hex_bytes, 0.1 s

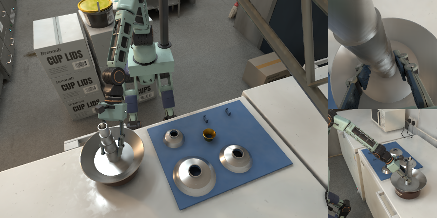R -217 739 441, -8 74 -67, -99 0 12, 50. Base. Camera 870, -2 75 66, 100 2 0

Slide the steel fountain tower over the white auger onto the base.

7FB80380C800800800703800800800
